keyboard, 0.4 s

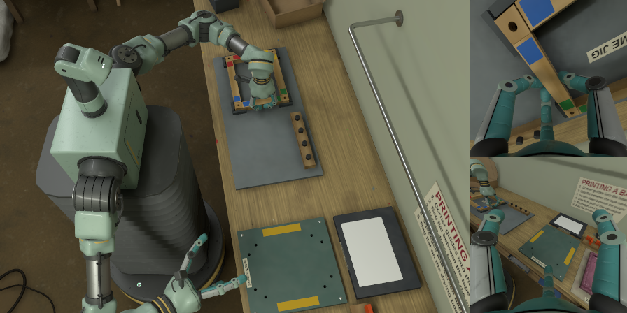R -101 1062 321, 74 25 62, 52 38 -77, 142, tips 0 -82 147, 71 41 147, -71 41 147. L 17 1326 1012, 0 100 5, -16 -5 99, 21, tips 0 25 146, 10 -12 142, -10 -12 142. Base. Camera 1347, -5 86 51, 100 6 0

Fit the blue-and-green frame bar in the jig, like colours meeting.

L> z33 thumb 0 17 4 index 20 -10 6 middle -19 -10 6
